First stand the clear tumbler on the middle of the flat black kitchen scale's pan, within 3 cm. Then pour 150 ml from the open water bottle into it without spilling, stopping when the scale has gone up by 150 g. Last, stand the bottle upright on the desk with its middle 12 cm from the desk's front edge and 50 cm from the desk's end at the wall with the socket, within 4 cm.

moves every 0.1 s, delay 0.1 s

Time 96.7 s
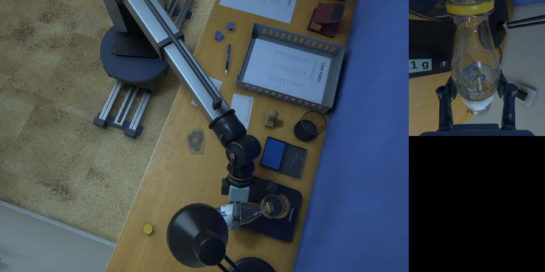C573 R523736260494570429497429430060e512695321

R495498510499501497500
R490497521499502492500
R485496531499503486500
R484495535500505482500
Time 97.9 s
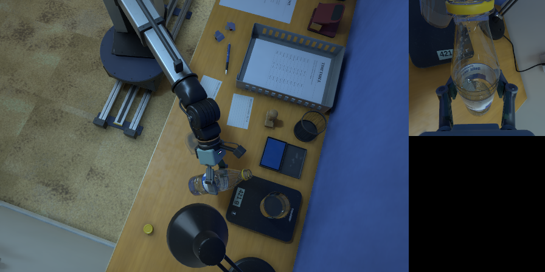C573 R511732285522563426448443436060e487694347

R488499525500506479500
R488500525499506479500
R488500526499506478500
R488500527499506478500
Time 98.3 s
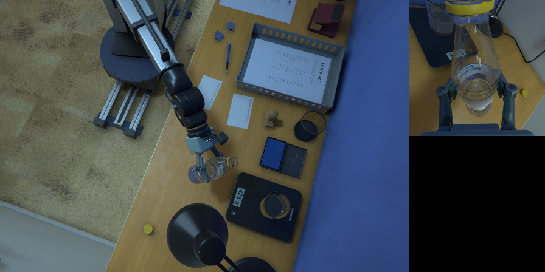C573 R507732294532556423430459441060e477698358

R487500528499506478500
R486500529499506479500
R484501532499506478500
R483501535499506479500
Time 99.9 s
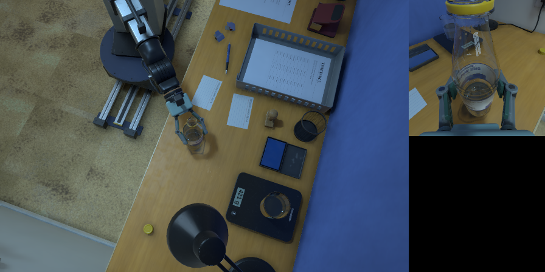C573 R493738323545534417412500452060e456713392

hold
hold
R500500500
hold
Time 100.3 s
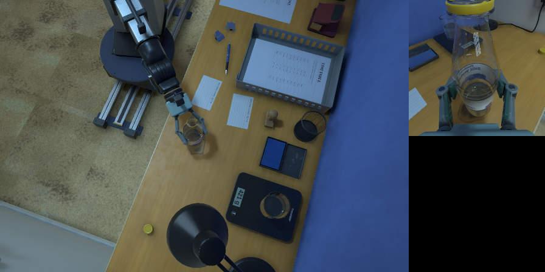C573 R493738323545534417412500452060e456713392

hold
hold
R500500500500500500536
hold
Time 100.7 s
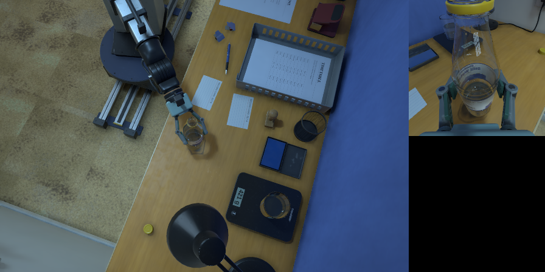C573 R493738323545534417412500452060e456713392

hold
hold
hold
hold
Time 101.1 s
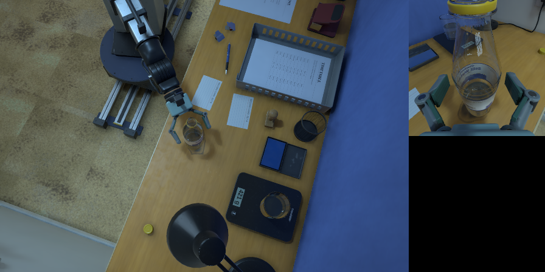C573 R493738323545534417412500452096e456713392

hold
R496498507
R492495515
R486489527501500500500
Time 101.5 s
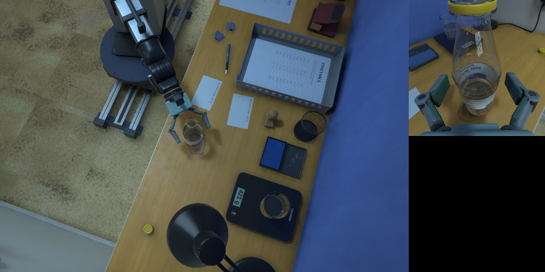C573 R492738324545534417412500452096e456713392

R481484535502500501500
R479481539506500503500
R479479538511500506500
R483481532513500507500
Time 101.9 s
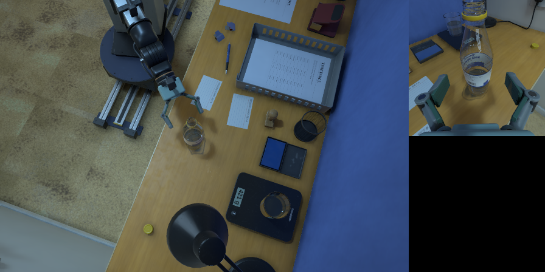C573 R486732336544538419412500452096e450707403

R487484525513500507500
R491488518510500506500
R493491512507500504500
R496495507504500502500
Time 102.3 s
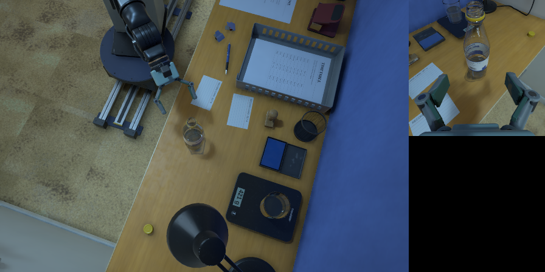C573 R481727345540553426412500452096e446695409

R498498503502500501500
hold
R500500500
hold
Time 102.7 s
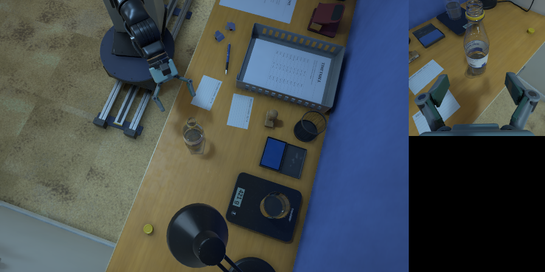C573 R480726346539556427412500452096e446693410

hold
hold
hold
hold
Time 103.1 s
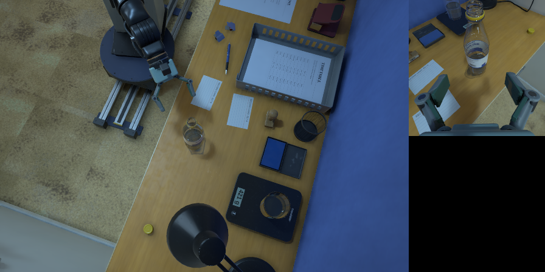C573 R480726346539556427412500452096e446693410

hold
hold
hold
hold
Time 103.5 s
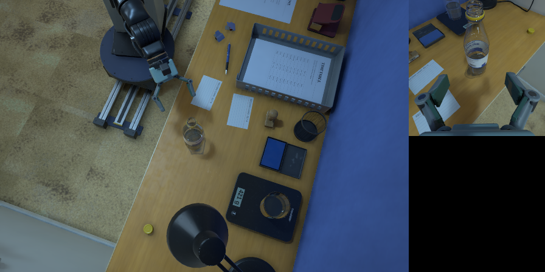C573 R480726346539556427412500452096e446693410

hold
hold
hold
hold
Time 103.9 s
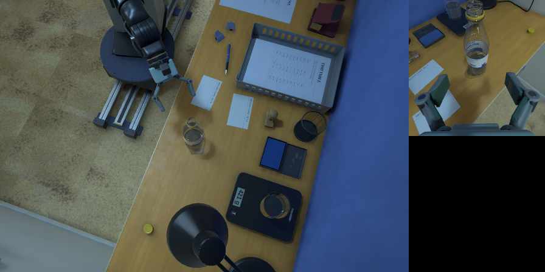C573 R480726346539556427412500452096e446693410

hold
hold
hold
hold
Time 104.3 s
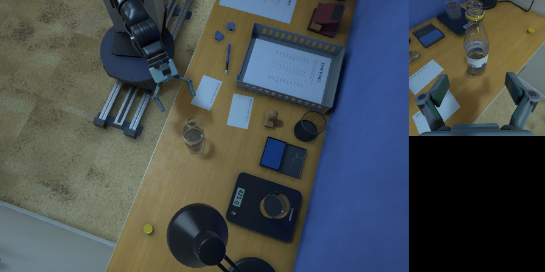C573 R480726346539556427412500452096e446693410

done
